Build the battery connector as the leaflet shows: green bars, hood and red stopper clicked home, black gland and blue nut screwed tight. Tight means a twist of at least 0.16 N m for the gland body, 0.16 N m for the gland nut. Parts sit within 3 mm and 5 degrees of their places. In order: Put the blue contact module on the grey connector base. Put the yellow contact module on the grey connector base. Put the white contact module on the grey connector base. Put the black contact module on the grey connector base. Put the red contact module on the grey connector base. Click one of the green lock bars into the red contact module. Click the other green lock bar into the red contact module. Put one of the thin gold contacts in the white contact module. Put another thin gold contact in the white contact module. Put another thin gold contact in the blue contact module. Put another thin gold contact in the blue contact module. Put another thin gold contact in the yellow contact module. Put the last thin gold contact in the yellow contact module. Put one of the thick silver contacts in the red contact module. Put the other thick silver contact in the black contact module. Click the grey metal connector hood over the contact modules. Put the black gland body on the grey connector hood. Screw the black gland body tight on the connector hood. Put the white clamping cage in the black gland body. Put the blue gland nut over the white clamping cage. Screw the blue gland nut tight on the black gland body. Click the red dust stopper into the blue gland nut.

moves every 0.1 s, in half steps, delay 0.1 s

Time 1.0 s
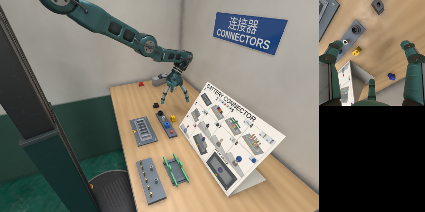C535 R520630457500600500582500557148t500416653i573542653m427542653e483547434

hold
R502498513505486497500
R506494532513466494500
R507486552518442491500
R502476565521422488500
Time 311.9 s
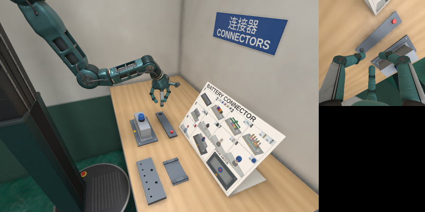C535 R501625436500600500421500439035t500475653i523513652m478513653e422574413

R540532417500504500500i496498500m504498500
R543544413t500504499i496498499m505497498
R543554418500504500500t500510496i488493495m513493494
R537568429t500500499i499499500m501500500
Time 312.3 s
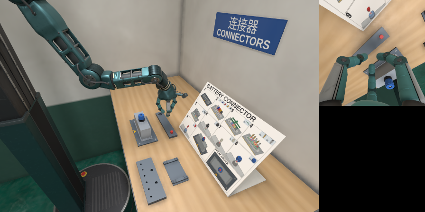C535 R509632419500600500419500441024t500480652i518511652m483510652e428572408

R530576442t500497501
R518564463
R508542483m497502501
R500524496
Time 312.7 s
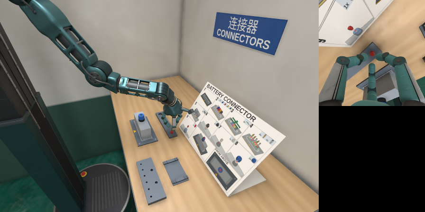C535 R514646408500600500419500442023t500480652i517510652m484510652e437567403

R497512499
R500504500
R501500502500502500500
hold
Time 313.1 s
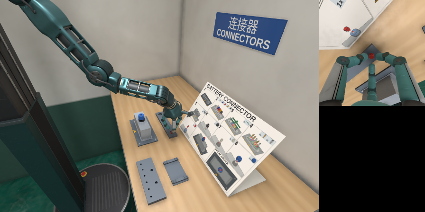C535 R514648408500600500419500442024t500479652i518510652m482510652e438566403

R500500500
hold
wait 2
R498504501
R498510501
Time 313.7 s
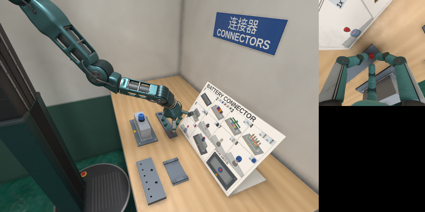C535 R514648408500600500418500443024t500479652i518510652m482510652e439566403

R498512501
R501512502
R501516502
R500520500
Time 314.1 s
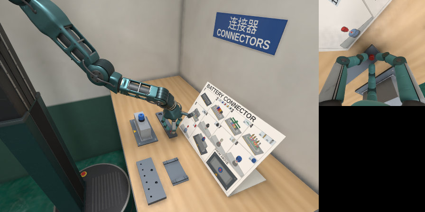C535 R514651408500600500418500443024t500479652i518510652m482510652e440566403

R499518498
R500510500
hold
R498502501
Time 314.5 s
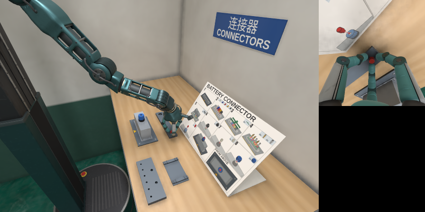C535 R514654408500600500418500443024t500480652i518510652m483510652e442564403

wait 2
Rt500505500i496498500m504498500
hold
Rt500505500m504498500
Rt500505500i496498500m504498500
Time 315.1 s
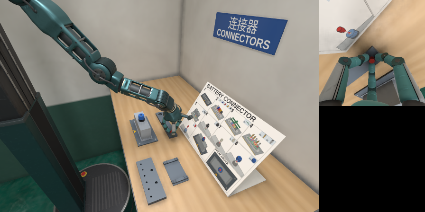C535 R514654408500600500418500443017t500484652i515509652m485508652e442564403

Rt500505500i496498500m504498500
Rt500505500i496498500m499500500
Rt500501499i498499499m502499499
Rt500504497i494497496m507496496
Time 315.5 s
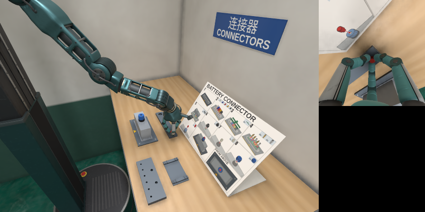C535 R514653408500600500418500443012t500487653i513507653m486508653e442564403

Rt500507496i491495494m511493494
Rt500509496i490494494m512493494
R500496500t500508496m511494494
R500490500
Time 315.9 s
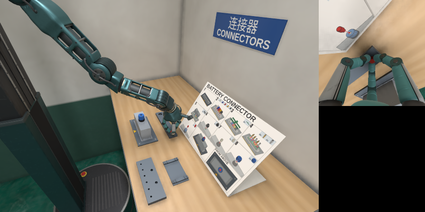C535 R514654408500600500418500443010t500488652i512507652m488507652e442564403

R502478499
R500470500
R497458499500498500500
R490446502
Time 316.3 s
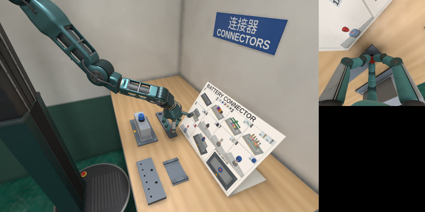C535 R514649408500600500418500443010t500488652i512507652m488507652e439566403

R474432506
R448426511500498500500
R424426516500496500500
R402434522500494500500
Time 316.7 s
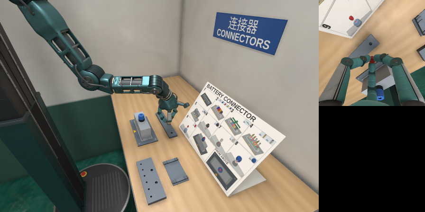C535 R507635410501600500419500441010t500488652i512507652m488507652e428572404

R388448524499492503500
R378464527499492503500
R388478524501492502500
R416490520501494502500
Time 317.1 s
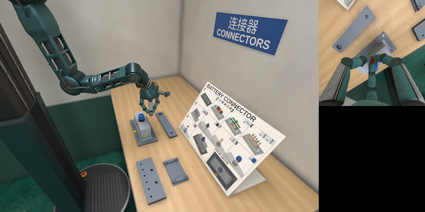C535 R483625415501600499422500437010t500488652i512507652m488507652e407578406

R451500512
R477506507
R490506502
R498504501500498500500
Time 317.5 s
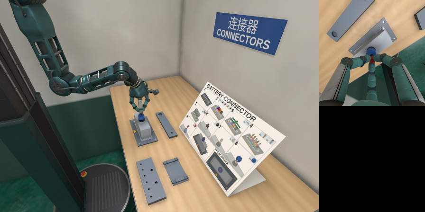C535 R473624417500600500423500436010t500488652i512507652m488507652e395579407

hold
hold
hold
hold
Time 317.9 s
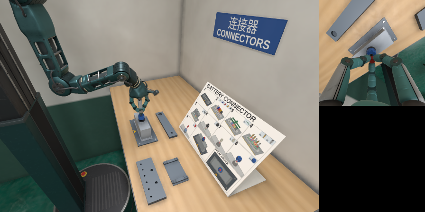C535 R473625417500600500424500435010t500488652i512507652m488507652e395579407

hold
hold
hold
R501500502
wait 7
R500502500
R501504502501500502500
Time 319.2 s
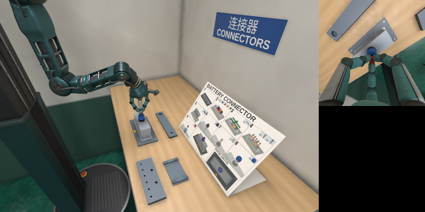C535 R474625418500600500424500435010t500488652i512507652m488507652e395579407

R501506502
R501506502
R500506500
R500506500
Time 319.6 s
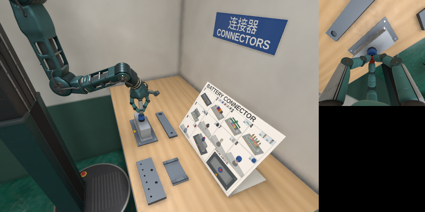C535 R474626418500600500424500435010t500488652i512507652m488507652e395579407

R500506500
R500506500
R500510500
R500514500
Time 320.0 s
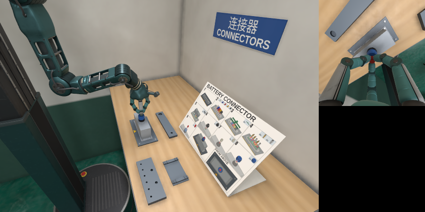C535 R474627418500600500424500435010t500488652i512507652m488507652e395579407

R500510500
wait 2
Rt500505498i492496496m508495496
Rt500502499i497499499m503498499
Rt500499500i501500500m499500500
Rt500499500i501501500m499501500
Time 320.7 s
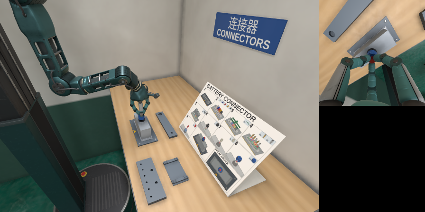C535 R474629418500600500424500435011t500487652i512507652m488507652e395579407

Rt500498500i502501500m499501500
Rt500498500i502501500m498501500
Rt500496500i503502500m496502500
hold
Rt500497500m498501500
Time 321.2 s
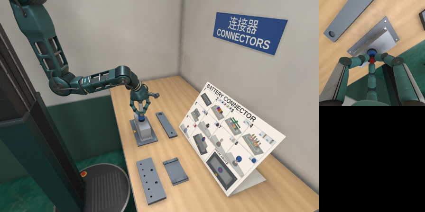C535 R474629418500600500424500435019t500483652i515509652m484509652e395579407

Rt500498500i502501500
Rt500498500
R500494500
R500488500m499500500
R500480500
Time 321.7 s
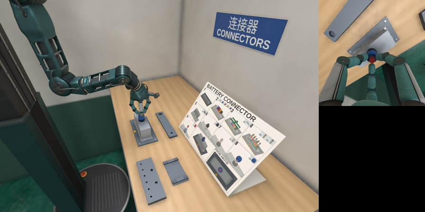C535 R474628418500600500424500435023t500480652i517510652m483510652e395579407

R500478500
R500484500
hold
hold
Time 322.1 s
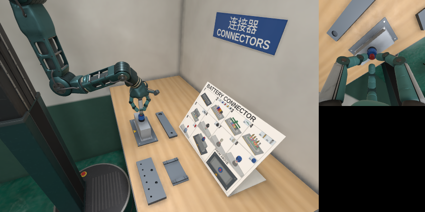C535 R474625418500600500424500435024t500480652i518510652m482510652e396579407

hold
Rt500504500i497498500m504498500
hold
Rt500504500i497498500m504497500
Rt500504500i496498500m505497500
Rt500504500
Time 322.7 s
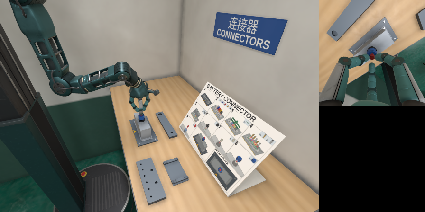C535 R474625418500600500424500435017t500484652i515509652m486508653e396579407

Rt500504500i496498500m505497500
Rt500504500i496498500m505497500
Rt500504500i496498500m505497500
Rt500504500i496498500m505497499
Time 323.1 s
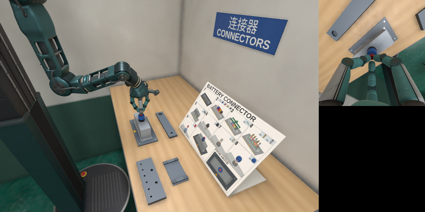C535 R474625418500600500424500435007t500489652i511506652m491505653e396579407

Rt500504500i496498500
R500502500t500505500i496498500
R497506499t500503499m502499499
R497510499t500504498i495497497m507496497
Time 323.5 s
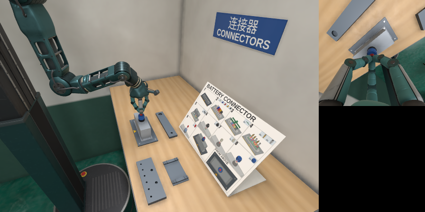C535 R474625418500600500424500435000t500492653i508505653m493504653e396579407

R500514500t500505497i494497496
R500516500
R502518499t500506497i492495496m510494495
R502522499t500508496i489494494m512493493
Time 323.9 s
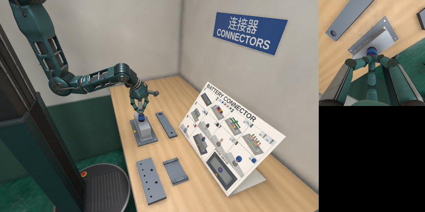C535 R473626418500600500424500435000t500493653i508504653m493504653e395579407

R502524499t500509495i488493493m513492492
Rt500510495i487493492m515492491
Ri486492492m516491491
R503518501t500511494i485491491m517490490
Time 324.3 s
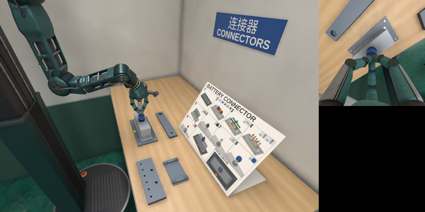C535 R473626418500600500424501435000t500493652i508504653m493504653e395579407

R502508499t500512493i484491490m518490489
R502500499t500513493i483490489m519489488
R502492499
R502488499t500514492i482490488m520489487
